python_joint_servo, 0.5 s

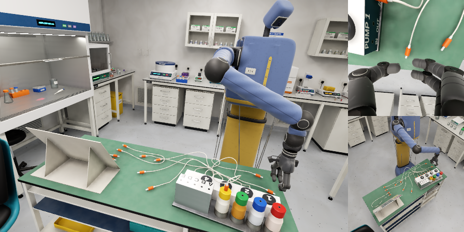R joints 88 0 -112 91 -67 -2 -10, 661 191 70, -1 1 -100, -98 -18 0, 24, tips 0 -24 158, 15 23 160, -15 23 160. Torso joints 919. Base. Camera 1560 -61 718, -86 -32 -38, -37 93 6
arm.servo_j([1.542, 0.007, -1.961, 1.587, -1.176, -0.034, -0.177])
arm.gripper.move(0.024)
arm.move_thumb(0.000, -0.024, 0.158)
arm.move_index(0.015, 0.023, 0.160)
arm.move_middle(-0.015, 0.023, 0.160)
torso.move(0.919)
base.move(0.000, 0.000, 0.000)

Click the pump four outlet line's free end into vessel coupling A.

arm.servo_j([1.494, 0.049, -1.987, 1.592, -1.144, -0.084, -0.162])
arm.gripper.move(0.025)
